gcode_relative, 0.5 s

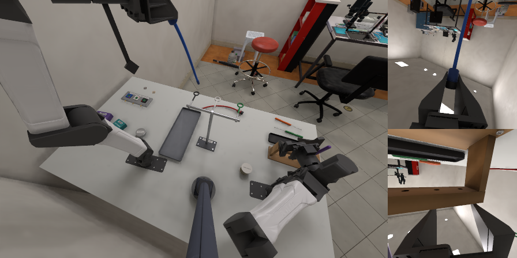R 274 -328 913, 96 23 -16, -26 93 -25, 75. L 249 158 1329, 78 -61 -15, 61 79 -2, 21. Camera -92 17 1432, 52 13 -84, 25 -97 0

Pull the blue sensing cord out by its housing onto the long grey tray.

T2 G91 G1 X2.8 Y1.8 Z-4.9 A0.1 B1.0 C0.0 S11.0
